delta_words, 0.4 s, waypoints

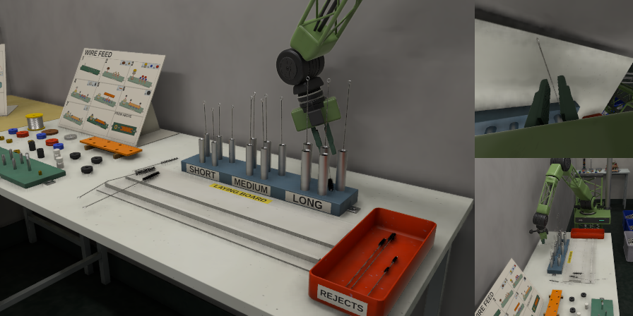R 228 372 1056, 32 94 -14, 93 -34 -15, 16. Base. Camera 1206, 0 33 94, 100 1 0

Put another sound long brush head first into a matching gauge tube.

R right 5 down 34 near 2 tipaway 0 B500500500
